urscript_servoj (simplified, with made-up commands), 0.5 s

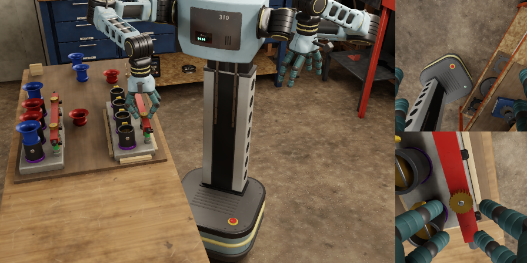R joints 104 29 -103 88 -79 83 125, 515 -102 991, 3 1 -100, -38 92 0, 35, tips 18 -26 131, 19 26 131, -19 21 130, -19 -21 130. L joints 126 82 -95 118 -71 114 9, 355 353 1132, 0 0 -100, 87 -50 0, 112, tips 19 66 131, 19 -66 131, -19 -66 131, -19 66 131. Torso joints 695. Base. Camera 1592 489 1702, -79 -30 -54, -36 93 1
right: servoj([1.8089, 0.5082, -1.7951, 1.5397, -1.3819, 1.4405, 2.1809])
right: rq_move(174)
right: set_thumb([0.018, -0.026, 0.131])
right: set_index([0.019, 0.026, 0.131])
right: set_middle([-0.019, 0.021, 0.130])
right: set_ring([-0.019, -0.021, 0.130])
left: servoj([2.2033, 1.4397, -1.6628, 2.0513, -1.2305, 1.9954, 0.1608])
left: rq_move(0)
left: set_thumb([0.019, 0.066, 0.131])
left: set_index([0.019, -0.066, 0.131])
left: set_middle([-0.019, -0.066, 0.131])
left: set_ring([-0.019, 0.066, 0.131])
set_torso([0.695])
set_base([0.000, 0.000, 0.0000])

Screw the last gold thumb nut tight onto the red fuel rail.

right: servoj([1.8763, 0.4765, -1.7432, 1.4647, -1.3023, 1.5659, 2.1462])
right: rq_move(176)
right: set_thumb([0.018, -0.025, 0.131])
right: set_index([0.019, 0.025, 0.131])
right: set_middle([-0.019, 0.024, 0.130])
right: set_ring([-0.019, -0.024, 0.131])
left: servoj([2.2031, 1.4391, -1.6631, 2.0503, -1.2307, 1.9952, 0.1604])
set_base([0.000, 0.000, 0.0001])
